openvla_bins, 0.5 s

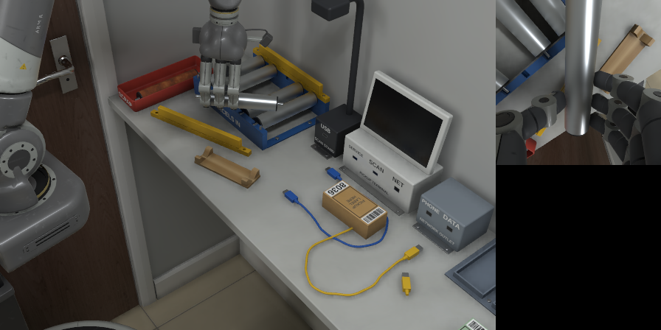R -58 -158 1454, -5 80 59, -8 59 -80, 28, tips 0 -26 175, 30 25 178, 0 25 178, -30 25 178. Camera 978, -2 -75 -66

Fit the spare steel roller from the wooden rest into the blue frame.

145 87 168 126 42 70 21 128 128 128 128 128 128 128 128 128 128 128 128
